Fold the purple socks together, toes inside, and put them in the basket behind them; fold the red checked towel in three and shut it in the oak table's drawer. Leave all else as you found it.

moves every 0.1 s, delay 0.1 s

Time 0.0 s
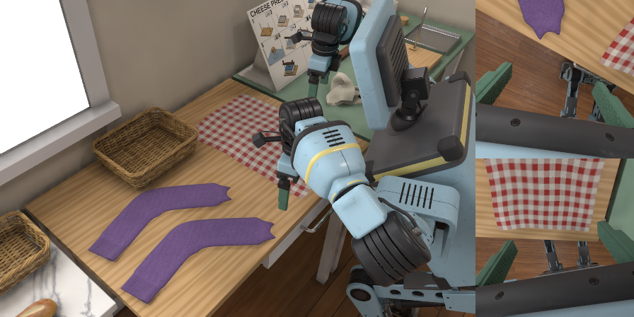C543 R555663504499600500541500591110e593644560 L532681426501600499541500591110e563640358

hold
R500498500 L500498500
R501494500e501494499 L501494500e504492500
R502489499e503488499 L501489499e506484500
R502485499e504484498 L501485499e507479500
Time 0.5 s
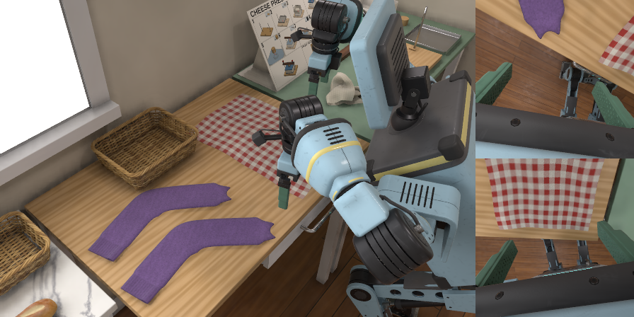C543 R555660503499600500541500591110e594642559 L532678426501600499542500591110e564637358

R500481500e504482497 L501481500e507476501
R500477500e504479496 L500477500500500501500e507474502
R500475499500500501500e504478495 L500475500e507473502
R500478499e504479496 L500478500e505475502
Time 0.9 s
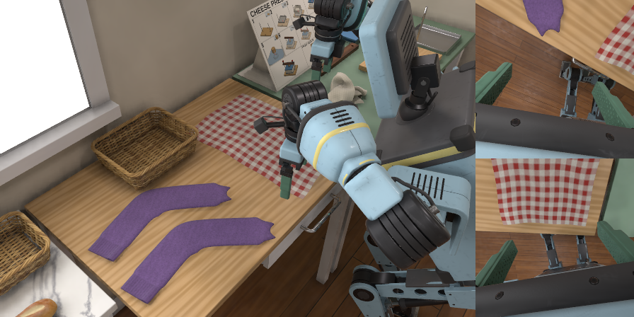C543 R555651503499600500541500591110e595635558 L532669426500600500542501591110e567629359

R500481500e504480497 L500481500e504477501
R499481501e503481498 L499481500e504478501
R500480501e503480497 L500480500e504477501
R500480500e504479497 L500480500e504477502
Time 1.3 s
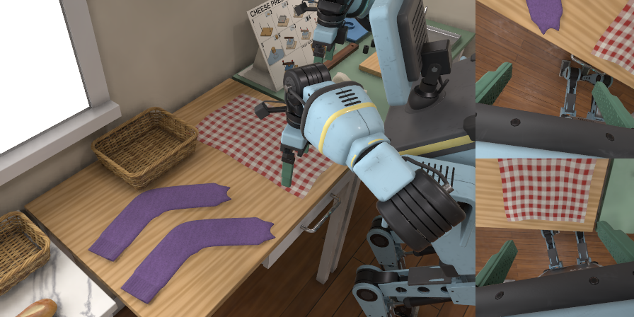C543 R555641503498600500541501591110e597624556 L532659426500600500542500591110e569615359

R500481500e503480497 L500481500e503478501
R500481500e503480497 L500480500e503478501
R499481500e503480497 L499480501e503478501
R500480500e503480497 L500480501e503478502
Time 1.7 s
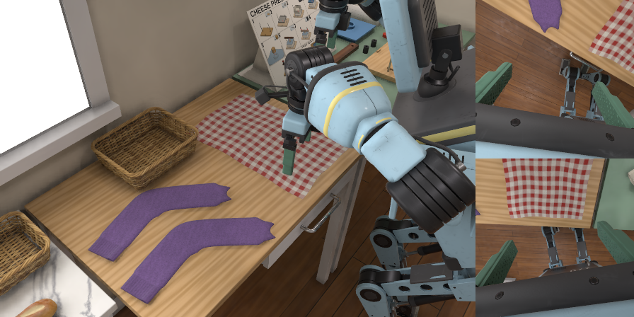C543 R555632503498600500541500591110e599615555 L532650426500600500542500591110e571605360

R500480500e503480497 L500481500e503479501
R500480500e503480497 L500480500e503479501
R500481500e503481497 L500481500e502480501
R500481500e503481497 L500481500e502480501
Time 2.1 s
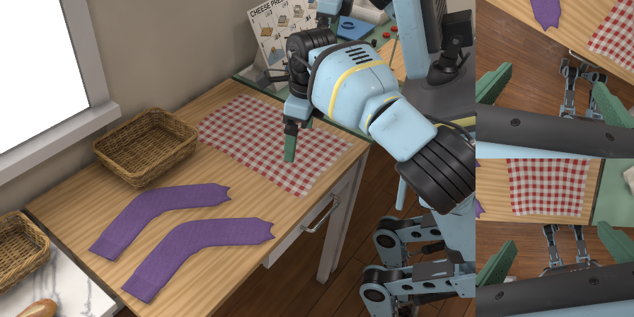C543 R555623503498600500541500591110e600606554 L532641426500600500542501591110e572596361

R499481500e503480497 L499481500e503480501
R500481500e503480497 L499480500e503480501
R500481500e502481497 L500481500e502480501
R500481500e502481497 L500481500e502480501
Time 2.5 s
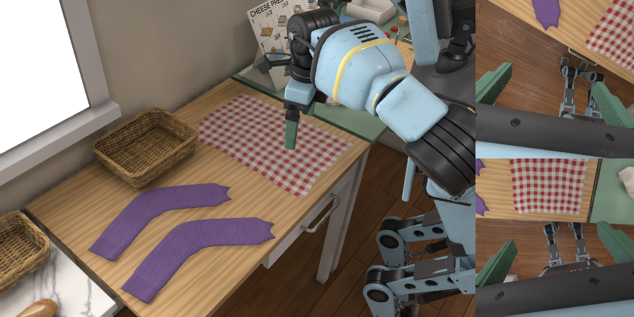C543 R555615503498600500541500591110e601597553 L532633426500600500542500591110e573587362

R500482500e502481498 L500482500e502480501
R500481500e502481497 L500481500e502479501
R499481500e502480497 L500481500e502478501
R499484500e502481499 L500484500e501478501
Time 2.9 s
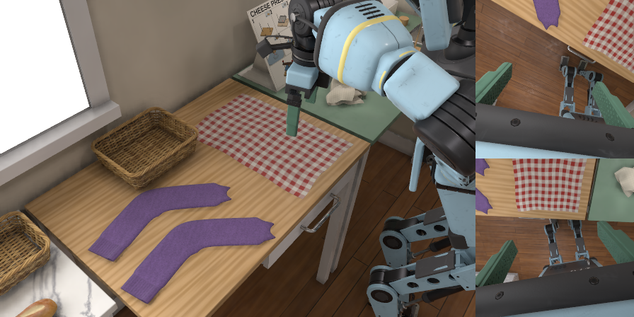C543 R555606503498600500541500591110e602589552 L532624426500600500541500591110e574578362

R499489501e502485500 L499489500e500482501
R499495501500500499500e500492500 L499495501500500499500e500490501
R499499501
L499499500
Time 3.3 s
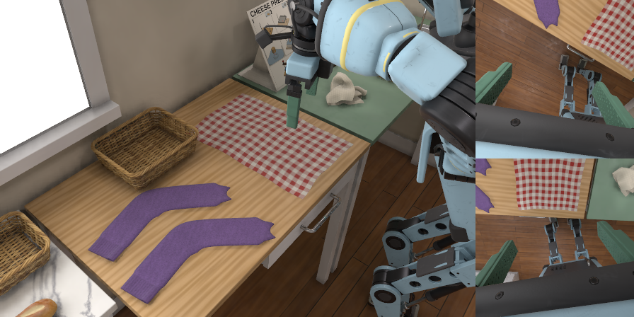C543 R555603504499600500541500591110e603585552 L532622427501600499541500591110e574573362

hold
hold
hold
hold
L500500498
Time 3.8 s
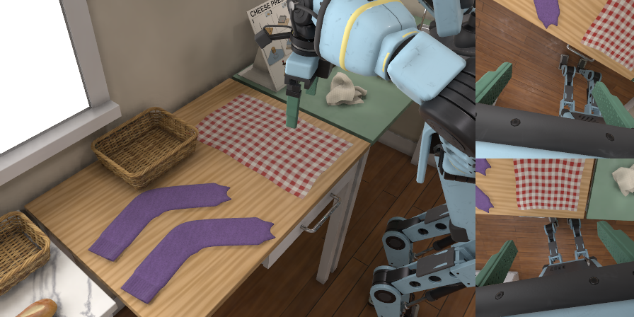C543 R555603504499600500541500591110e603585552 L532621426501600499541500591110e574573363

L499501496501499500500
L497502493502497500500
L495502490502495500500
L494503487502494499500
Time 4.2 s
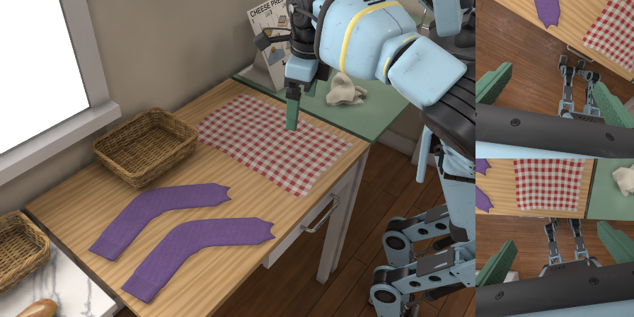C543 R554603504499600500541500591110e603585552 L531622424501600501539499592110e574575360

R500500500 L493506484503493499500
L492508481504492499500
L491510479505491498500
L491513478505490497500
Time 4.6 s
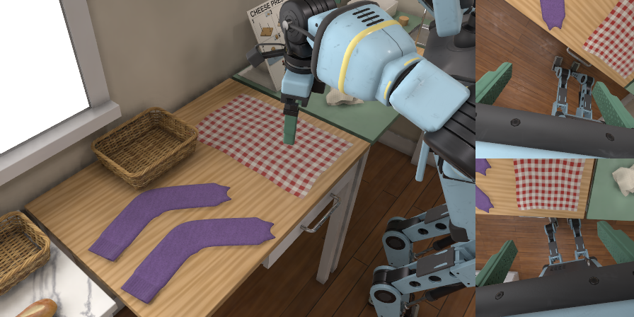C543 R554603504499600500541500591110e603585552 L528625418502600506530494595110e574579354

L492516477505490497500
L492520477506490497500
L493524478506489496500
L494527480506489495500
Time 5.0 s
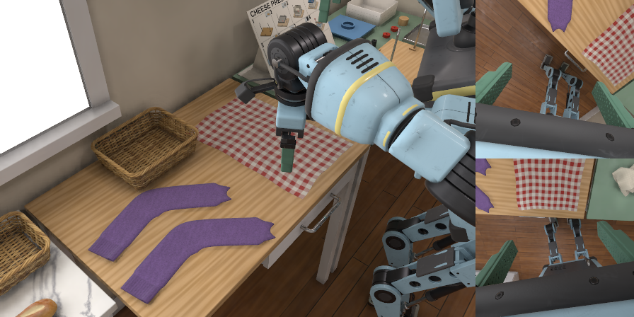C543 R554603504499600500541500591110e603585552 L524633407505598517512483598110e575594342

L495531483507489494500
L496535486507490493500
L497538491507491492500
L499540497507492491500
